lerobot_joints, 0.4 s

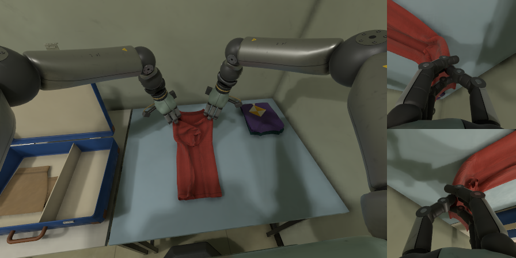R joints 103 26 -117 74 -60 21 -11, 660 -153 909, 8 21 -97, -90 44 3, 0, tips 0 -1 141, 23 -4 141, 0 15 149, -23 -2 142. L joints 102 12 -116 72 -55 18 2, 659 18 908, 12 -24 -96, 89 45 0, 0, tips 0 -1 141, 23 5 141, 0 -16 149, -23 4 142. Torso joints 707. Base. Head -7 49. Camera 135 -10 1430, 65 -8 -76, -12 -99 0
{"right_j1.pos": 103.2, "right_j2.pos": 26.1, "right_j3.pos": -117.0, "right_j4.pos": 74.4, "right_j5.pos": -59.6, "right_j6.pos": 21.3, "right_j7.pos": -11.1, "right_grip.pos": 0, "right_thumb_x.pos": 0.0, "right_thumb_y.pos": -1.1, "right_thumb_z.pos": 141.0, "right_index_x.pos": 23.0, "right_index_y.pos": -4.0, "right_index_z.pos": 141.4, "right_middle_x.pos": 0.0, "right_middle_y.pos": 15.1, "right_middle_z.pos": 148.6, "right_ring_x.pos": -23.0, "right_ring_y.pos": -1.7, "right_ring_z.pos": 142.1, "left_j1.pos": 102.1, "left_j2.pos": 12.3, "left_j3.pos": -115.5, "left_j4.pos": 72.0, "left_j5.pos": -55.4, "left_j6.pos": 18.1, "left_j7.pos": 1.6, "left_grip.pos": 0, "left_thumb_x.pos": 0.0, "left_thumb_y.pos": -0.5, "left_thumb_z.pos": 140.9, "left_index_x.pos": 23.0, "left_index_y.pos": 4.7, "left_index_z.pos": 141.5, "left_middle_x.pos": 0.0, "left_middle_y.pos": -16.4, "left_middle_z.pos": 148.7, "left_ring_x.pos": -23.0, "left_ring_y.pos": 4.2, "left_ring_z.pos": 141.8, "t1.pos": 706.7, "forward.pos": 0.0, "left.pos": 0.0, "turn_left.pos": 0.0, "pan.pos": -6.9, "tilt.pos": 48.8}

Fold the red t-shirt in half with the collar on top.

{"right_j1.pos": 107.3, "right_j2.pos": 32.6, "right_j3.pos": -116.9, "right_j4.pos": 85.6, "right_j5.pos": -58.1, "right_j6.pos": 22.1, "right_j7.pos": -16.3, "right_grip.pos": 0, "right_thumb_x.pos": 0.0, "right_thumb_y.pos": 12.4, "right_thumb_z.pos": 132.5, "right_index_x.pos": 23.0, "right_index_y.pos": -4.2, "right_index_z.pos": 141.4, "right_middle_x.pos": 0.0, "right_middle_y.pos": -5.6, "right_middle_z.pos": 140.6, "right_ring_x.pos": -23.0, "right_ring_y.pos": -4.5, "right_ring_z.pos": 141.2, "left_j1.pos": 106.1, "left_j2.pos": 18.3, "left_j3.pos": -115.3, "left_j4.pos": 83.5, "left_j5.pos": -52.5, "left_j6.pos": 18.8, "left_j7.pos": -2.3, "left_grip.pos": 0, "left_thumb_x.pos": 0.0, "left_thumb_y.pos": -14.5, "left_thumb_z.pos": 132.4, "left_index_x.pos": 23.0, "left_index_y.pos": 4.8, "left_index_z.pos": 141.5, "left_middle_x.pos": 0.0, "left_middle_y.pos": 6.1, "left_middle_z.pos": 140.2, "left_ring_x.pos": -23.0, "left_ring_y.pos": 5.9, "left_ring_z.pos": 140.9, "t1.pos": 706.9, "forward.pos": 0.2, "left.pos": -0.2, "turn_left.pos": 0.0, "pan.pos": -6.8, "tilt.pos": 48.7}
